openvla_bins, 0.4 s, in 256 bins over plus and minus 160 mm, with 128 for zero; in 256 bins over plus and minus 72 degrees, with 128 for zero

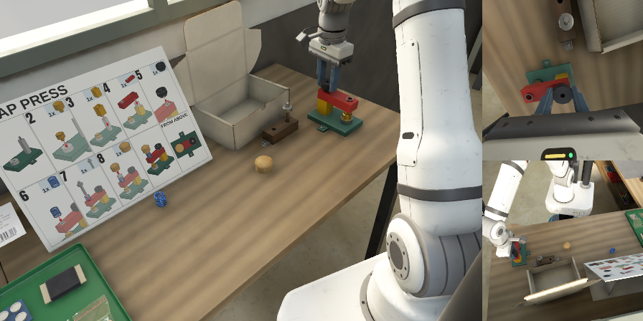R 233 -208 960, 7 76 65, -54 -52 66, 36. Camera 593, -7 -76 -65

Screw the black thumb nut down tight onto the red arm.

128 128 128 134 188 180 55
